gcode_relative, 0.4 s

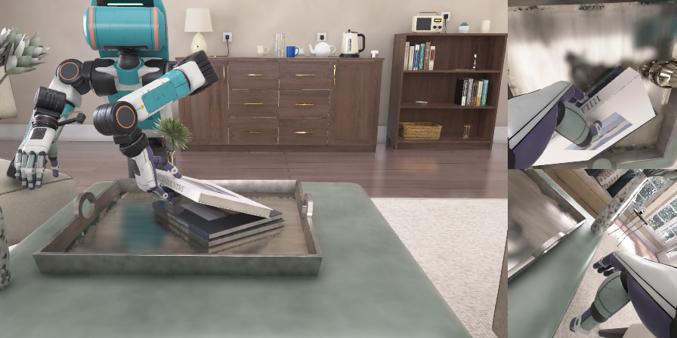R 575 -131 577, 0 0 -100, 100 0 0, 93, tips 15 -10 122, 21 103 119, 4 105 123, -13 105 119, -28 102 98. L 669 231 599, -56 75 -36, -22 29 93, 18, tips 16 -35 119, 21 -68 122, 5 -67 124, -13 -69 119, -28 -93 103. Camera 1733 436 912, -97 -1 -26, -1 100 0

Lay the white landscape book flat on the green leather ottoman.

T1 G91 G1 X-0.1 Y-0.1 Z0.0
T2 G91 G1 X-14.0 Y35.6 Z47.5 A-2.1 B-1.9 C-0.2 S4.2
T2 M100 (index) 0.3 -0.1 0.3
T2 M100 (middle) -0.4 1.4 -0.6
T2 M100 (little) -0.2 1.0 0.0
